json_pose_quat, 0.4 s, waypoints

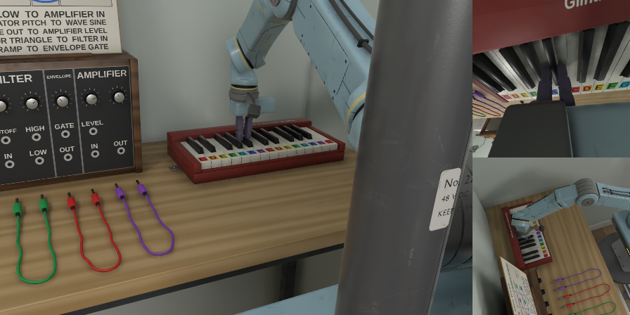R 703 -99 61, 0 1 -100, 1 -100 -1, 9. Camera -220 361 415, 84 -41 -37, -42 -91 4
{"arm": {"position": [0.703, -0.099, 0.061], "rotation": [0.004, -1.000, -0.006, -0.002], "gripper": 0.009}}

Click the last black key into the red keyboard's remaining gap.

{"arm": {"position": [0.703, -0.100, 0.061], "rotation": [0.004, -1.000, -0.007, -0.003], "gripper": 0.027}}
